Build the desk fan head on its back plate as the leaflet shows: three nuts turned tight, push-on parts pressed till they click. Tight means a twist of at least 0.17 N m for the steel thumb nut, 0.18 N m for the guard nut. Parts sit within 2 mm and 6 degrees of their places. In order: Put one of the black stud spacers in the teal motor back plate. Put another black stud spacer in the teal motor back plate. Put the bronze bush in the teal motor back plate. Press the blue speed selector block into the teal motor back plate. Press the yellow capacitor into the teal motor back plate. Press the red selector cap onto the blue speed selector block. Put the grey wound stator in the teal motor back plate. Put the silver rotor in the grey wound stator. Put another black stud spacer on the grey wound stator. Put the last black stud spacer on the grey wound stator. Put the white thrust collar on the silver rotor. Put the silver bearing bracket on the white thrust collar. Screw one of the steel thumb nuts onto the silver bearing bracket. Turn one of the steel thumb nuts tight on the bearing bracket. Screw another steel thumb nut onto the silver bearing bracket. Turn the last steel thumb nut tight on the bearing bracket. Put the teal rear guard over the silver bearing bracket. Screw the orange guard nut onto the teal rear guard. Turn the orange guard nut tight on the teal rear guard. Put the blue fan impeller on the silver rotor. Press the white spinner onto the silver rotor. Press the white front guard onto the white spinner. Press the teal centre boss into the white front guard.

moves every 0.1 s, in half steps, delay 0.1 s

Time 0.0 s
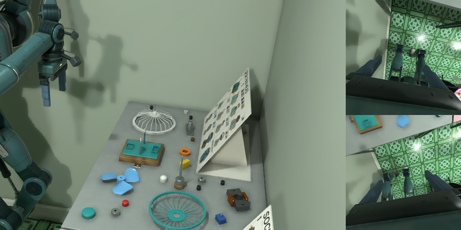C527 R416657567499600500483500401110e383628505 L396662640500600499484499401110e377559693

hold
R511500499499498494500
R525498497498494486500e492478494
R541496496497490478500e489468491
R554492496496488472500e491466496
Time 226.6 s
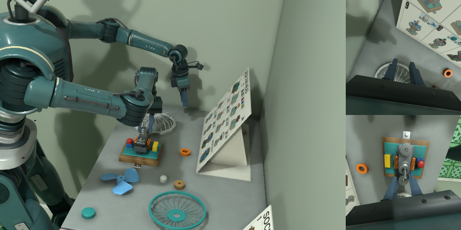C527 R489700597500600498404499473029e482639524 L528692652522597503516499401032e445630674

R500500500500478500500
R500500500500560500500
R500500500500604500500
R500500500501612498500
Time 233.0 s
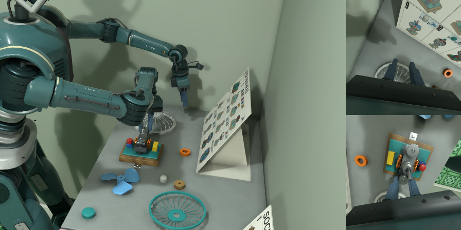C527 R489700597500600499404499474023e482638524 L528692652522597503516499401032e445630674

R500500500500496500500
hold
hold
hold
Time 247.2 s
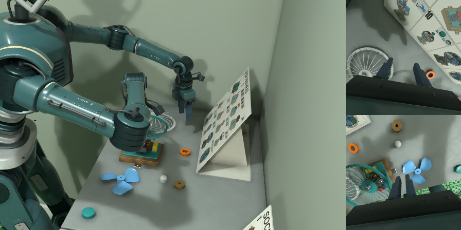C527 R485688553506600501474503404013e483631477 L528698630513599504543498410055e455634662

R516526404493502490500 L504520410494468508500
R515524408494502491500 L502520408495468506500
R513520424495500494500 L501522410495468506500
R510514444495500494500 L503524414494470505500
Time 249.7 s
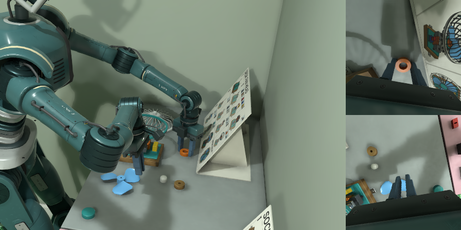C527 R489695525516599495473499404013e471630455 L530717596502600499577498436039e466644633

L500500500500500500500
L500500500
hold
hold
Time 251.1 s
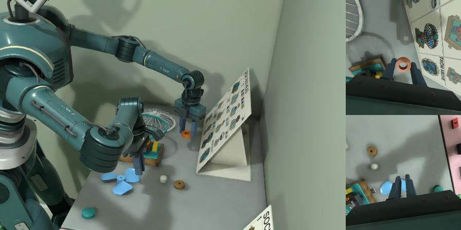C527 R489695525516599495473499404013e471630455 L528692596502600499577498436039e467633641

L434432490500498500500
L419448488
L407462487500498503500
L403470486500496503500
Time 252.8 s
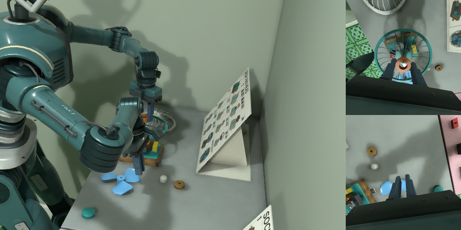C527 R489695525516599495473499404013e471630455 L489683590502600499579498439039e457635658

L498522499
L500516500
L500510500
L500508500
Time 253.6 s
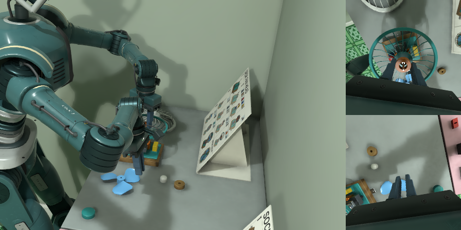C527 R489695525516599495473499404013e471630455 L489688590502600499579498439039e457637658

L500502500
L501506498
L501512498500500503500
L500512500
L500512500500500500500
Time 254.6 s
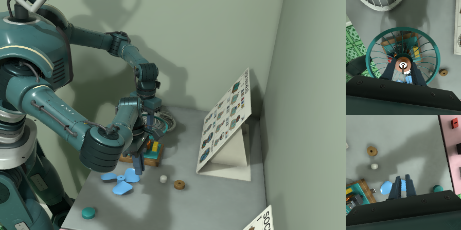C527 R489695525516599495473499404013e471630455 L489691590501600499579499439039e457638658

hold
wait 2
L500502500500538500507
L500504500500578500500
L498504499500594500500
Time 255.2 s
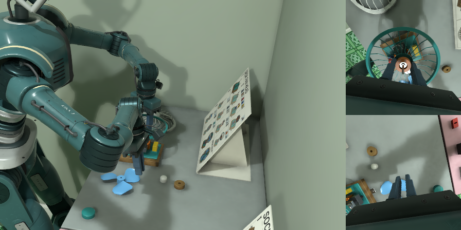C527 R489695525516599495473499404013e471630455 L489691590501600499566499425039e457637658

L500504500500594500500
L500504500500596500500
L499504502500596500500
L499504502500596500500
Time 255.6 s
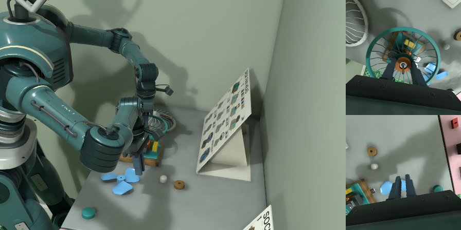C527 R489695525516599495473499404013e471630455 L489691589501600499495499400039e458634658

L499504502502596501500
L499504502502596501500
L499504504502582501514
L499504504502512501508
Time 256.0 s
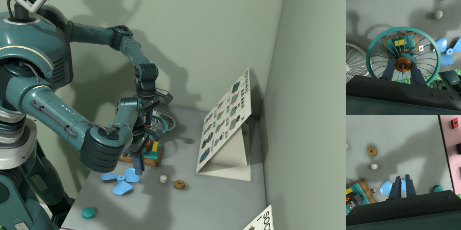C527 R489695525516599495473499404013e471630455 L489691589501600499439500421039e459632658

L500502503500434500500
L500500500500392500500
L498498499500386500500
L501498498500386500500
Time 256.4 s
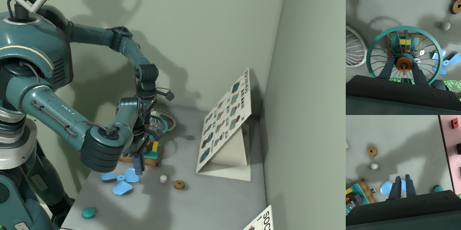C527 R489695525516599495473499404013e471630455 L489692590501600499480500402047e458633658

L500500500500386500500
L500502500500384500500
L498502499500386500500
L500500500500386500500
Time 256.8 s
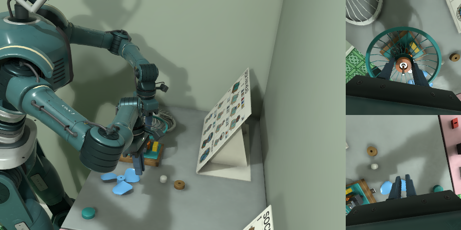C527 R489695525516599495473499404013e471630455 L489692590501600499567499426047e457637658

L500500500502386501500
L500500500502386501500
L500500500501386498500
L500500500501386498500
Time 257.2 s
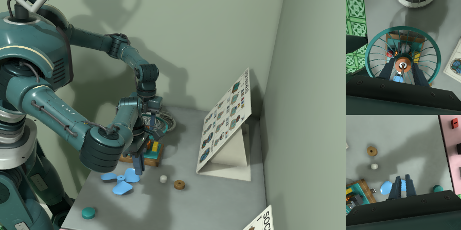C527 R489695525516599495473499404013e471630455 L489691590501600499600499499047e456641657

L498500499500384500500
L498500499500386500500
L500500500500386500500
L500500500500386500500
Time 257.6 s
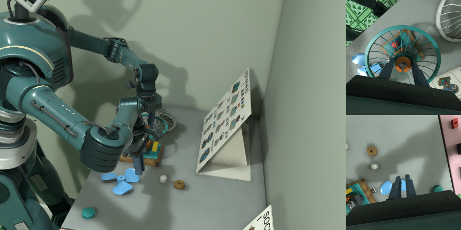C527 R489695525516599495473499404013e471630455 L489691590501600499575500566047e455644657

L500502500502386501500
L500500500502386501500
L500500500502386501500e496512495
L500500500501386498500
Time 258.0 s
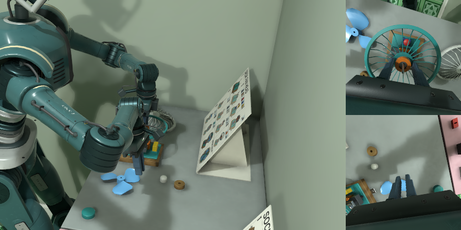C527 R489695525516599495473499404013e471630455 L489691590500600499492501600047e453649655

L500500500501394498500e496510495
L498500499500432500500
L500500500500472500500
hold
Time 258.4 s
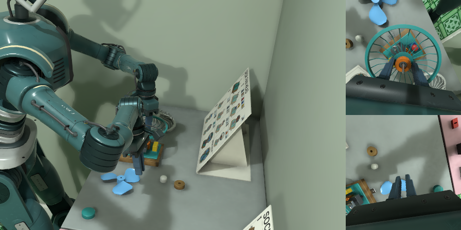C527 R489695525516599495473499404013e471630455 L489691590501600499444501583047e452651655

hold
L500500500500548500489
L500500500500594500500
L502500501500614500500
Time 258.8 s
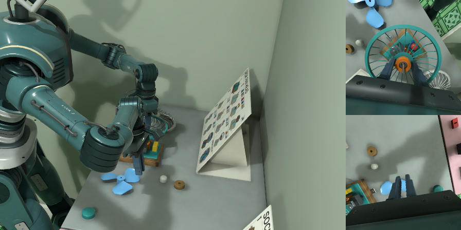C527 R489695525516599495473499404013e471630455 L489691590501600499473501596040e453649655

L502500501500614500500
L502500501500614500500
L502500501500614500500
L502500501500616500500
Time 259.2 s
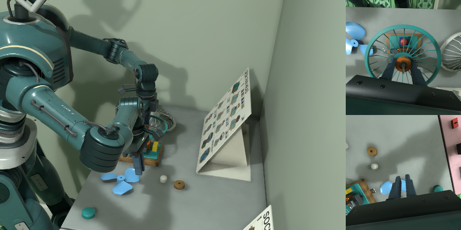C527 R489695525516599495473499404013e471630455 L489691589501600499543500590039e455645656

L502500501500616500500
L502500501500614500500
L502500501500612500500
L502498501500614500500
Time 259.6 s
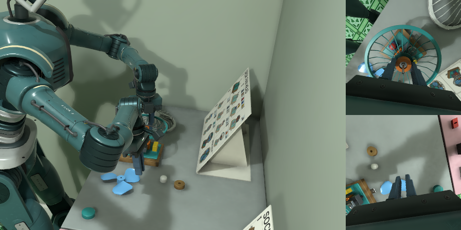C527 R489695525516599495473499404013e471630455 L489692589501600500596499528039e456640657

L502498501499614502500
L502498501499616502500
L502498501500616500500
L503498502500614500500
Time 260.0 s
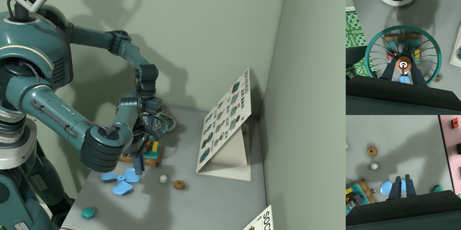C527 R489695525516599495473499404013e471630455 L489692589501600499585499448039e457636658

L503498502500614500500
L503498502500614500500
L503498502500614497500
L503498502498614499500
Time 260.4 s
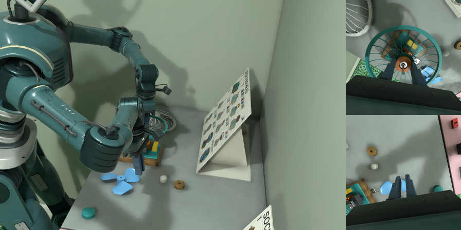C527 R489695525516599495473499404013e471630455 L489692589500600499519499402039e458633658

L503498502500614500500
L503498502500614500500
L503498502498598499514
L503498502501522498508
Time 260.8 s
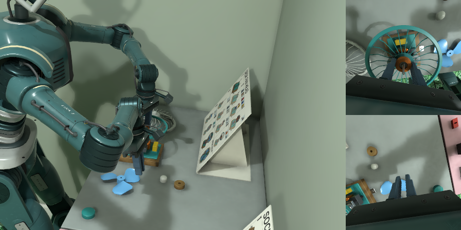C527 R489695525516599495473499404013e471630455 L489692589500600499441500419039e459630658

L502498501500438500500
L498500499500396500500
L500500500500388500500
L498500499500386500500
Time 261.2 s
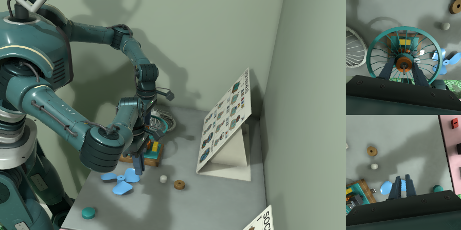C527 R489695525516599495473499404013e471630455 L489691590501600499479500402047e459631658

L498500499500386500500
L500500500500384500500
L500500500500386500500
L500500500502386501500
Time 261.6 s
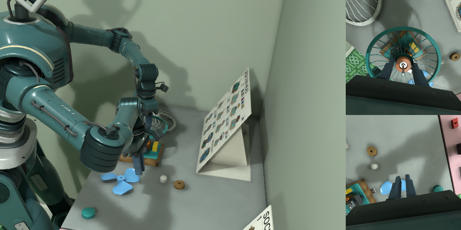C527 R489695525516599495473499404013e471630455 L489691590501600499558499419047e458634658

L500500500500386500500
L500500500500386500500
L500500500500386500500
L500500500500386500500
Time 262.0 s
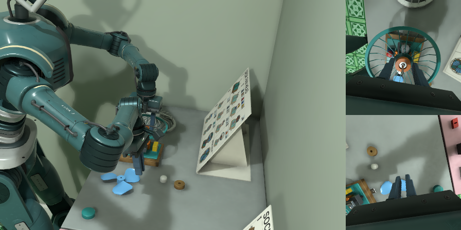C527 R489695525516599495473499404013e471630455 L489691590501600499600499498047e456639658

L500500500503384500500
L498500499503386500500
L498502499500386500500
L500502500500386500500
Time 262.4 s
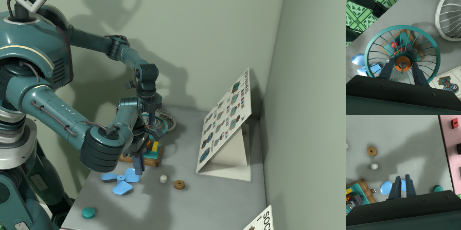C527 R489695525516599495473499404013e471630455 L489691590501600500576500565047e456641657

L500500500500386500500
L500500500500386500500
L498500499500384500500
L500500500503386500500
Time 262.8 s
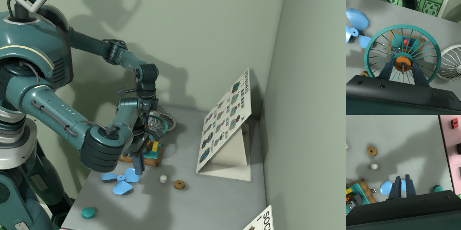C527 R489695525516599495473499404013e471630455 L489691590501600499502501600047e454646656

L500500500502396501500
L500500500500432500500
L500500500500472500500
hold
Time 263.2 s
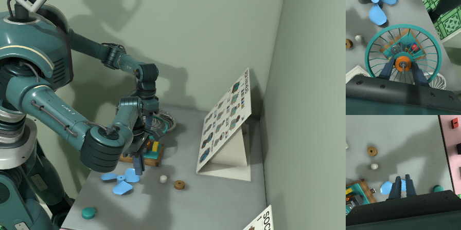C527 R489695525516599495473499404013e471630455 L489691590501600499444501583047e453650655

hold
L500500500500548500489
L500500500500594500500
L500500500500612500500
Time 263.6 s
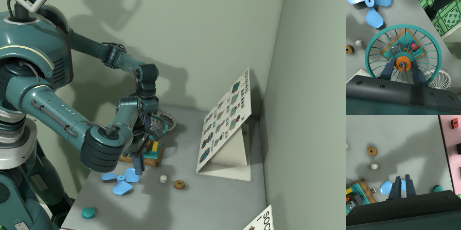C527 R489695525516599495473499404013e471630455 L489691590501600499474501596039e454648655

L500500500500614500500
L500500503500614500500
L500500503500614500500
L500500503500616500500
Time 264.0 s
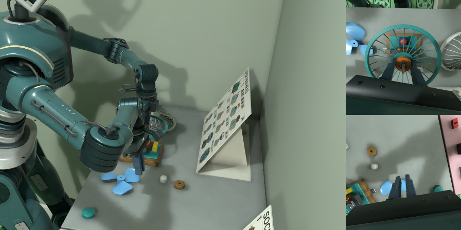C527 R489695525516599495473499404013e471630455 L489692589501600500553500585039e455643657

L500500503499614502500
L500498503499614502500
L500498503500614500500
L500498503500614500500
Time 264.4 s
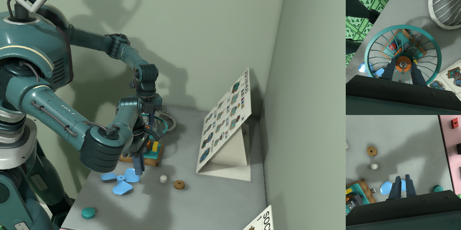C527 R489695525516599495473499404013e471630455 L489692589501600499596500528039e456640657

L502498501500612500500
L503498502500614500500
L503498502500614500500
L503498502500614500500
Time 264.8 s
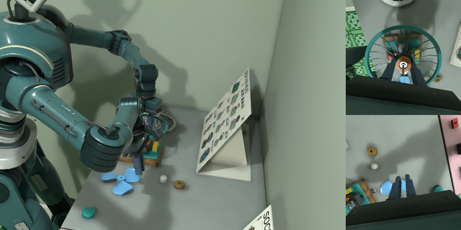C527 R489695525516599495473499404013e471630455 L489692589501600499585499448039e457636658

L503498502500614500500
L503498502500614500500
L503498502500614500500
L503498502498614499500
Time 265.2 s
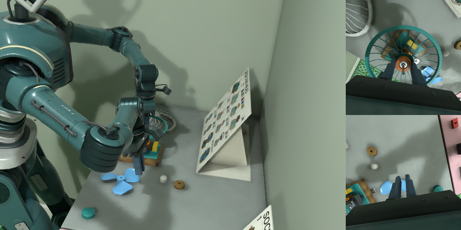C527 R489695525516599495473499404013e471630455 L489692589500600500519499402039e458633658

L503496502498614499500
L503496502500614500500
L503496502501600498508
L503496502501522498500
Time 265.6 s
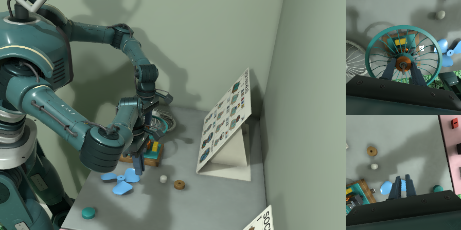C527 R489695525516599495473499404013e471630455 L489692590501600500435500424045e459629658

L500500500500438500500
L500502500500394500500
L500500500500386500500
L500500500500384500500
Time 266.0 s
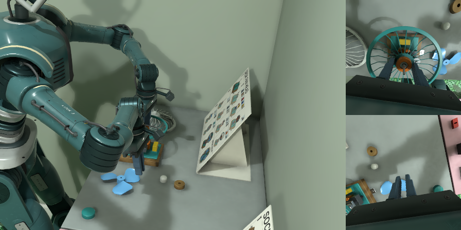C527 R489695525516599495473499404013e471630455 L489691590501600500489500401047e459631658

L498500499500384500500
L498500499500386500500
L500500500500386500500
L500500500500386500500
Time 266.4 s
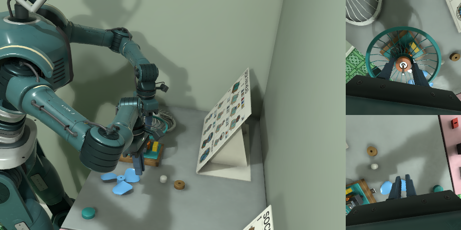C527 R489695525516599495473499404013e471630455 L489691590500600499566499425047e458635658

L500500500501386498500
L500500500500386500500
L500500500500386500500
L500502500500384500500
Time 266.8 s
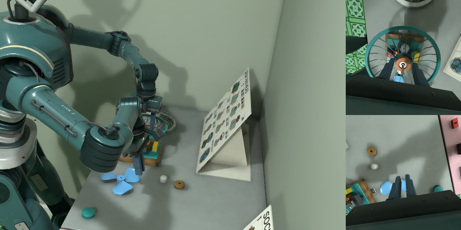C527 R489695525516599495473499404013e471630455 L489691590501600499600499499047e456638658

L498500499502386501500
L500500500502388501500
L500500500501386498500
L500500500501386498500
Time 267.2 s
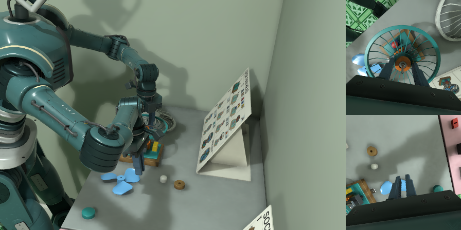C527 R489695525516599495473499404013e471630455 L489691590500600499576500565047e456641657

L500500500500386500500
L500502500500386500500
L498500499500384500500
L498500499502384501500
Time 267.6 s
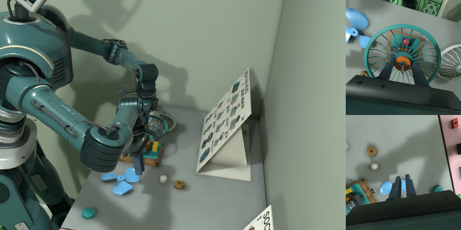C527 R489695525516599495473499404013e471630455 L489692590501600499502501600047e454646656

L500500500502394501500
L502500501500434500500
L500500500500474500500
hold
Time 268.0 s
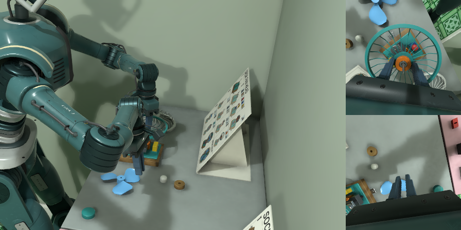C527 R489695525516599495473499404013e471630455 L489691590501600499444501583047e453650655

hold
L500502500
L500502500500508500489
L500502500500546500500
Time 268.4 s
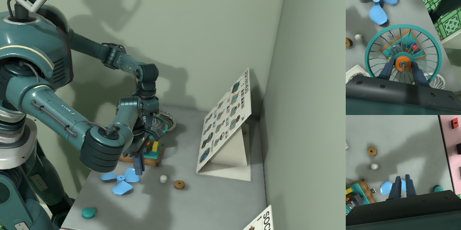C527 R489695525516599495473499404013e471630455 L489692590501600499444501583047e453650655

L500500500500588500500
L500500500500612500500
L500500500500616500500
L500500503500614500500
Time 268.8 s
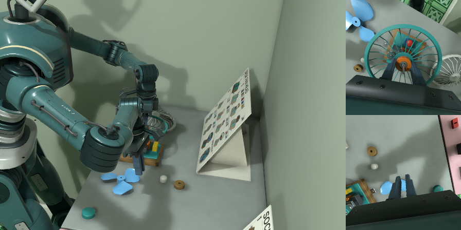C527 R489695525516599495473499404013e471630455 L489692589501600500514500599039e454646656

L500500503498614499500
L500500503500614500500
L500498503500614500500
L500498503500614500500
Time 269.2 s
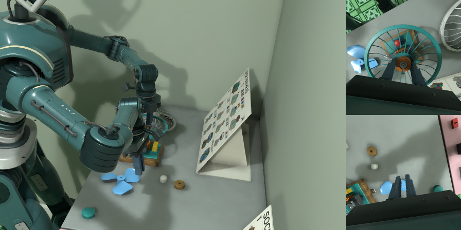C527 R489695525516599495473499404013e471630455 L489692589501600500576500565039e455642657

L500498503500614500500
L500498503500614500500
L500498503500616500500
L503498502500614500500
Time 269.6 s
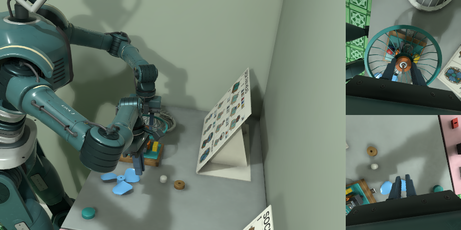C527 R489695525516599495473499404013e471630455 L489692589501600499599499487039e457638658

L503498502500614500500
L503498502500614500500
L503498502500614500500
L503498502501614498500
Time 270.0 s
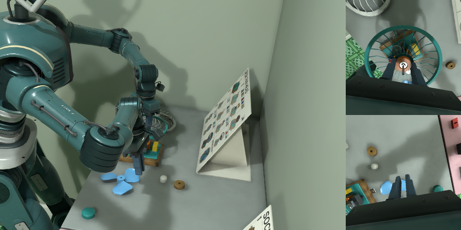C527 R489695525516599495473499404013e471630455 L489692589500600499557499418039e458635658

L503498502501614498500
L503496502500616500500
L503496502500614500500
L503496502498614499500
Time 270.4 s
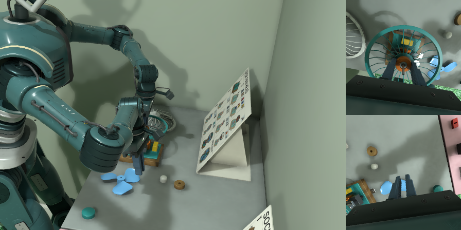C527 R489695525516599495473499404013e471630455 L489692589500600499478499402039e459631658

L503496502498600499509
L503496502501522498500
L500498500501438498500
L498500499500394500500
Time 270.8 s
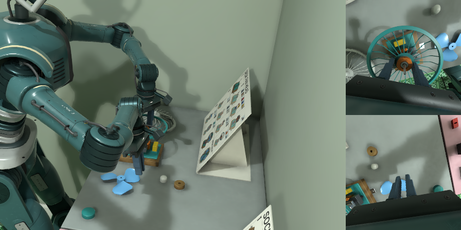C527 R489695525516599495473499404013e471630455 L489692590501600499442500418048e459629659

L500502500500384500500
L502502501500386500500
L501500498500386500500
L500500500500386500500
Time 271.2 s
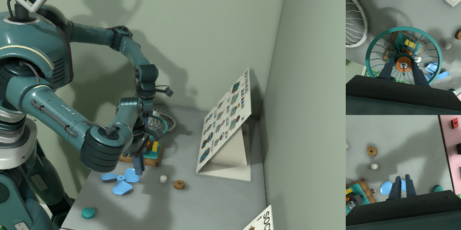C527 R489695525516599495473499404013e471630455 L489692590501600499521499402048e458632658

L498500499500386500500
L498500499500384500500
L500500500500386500500
L500500500500386500500
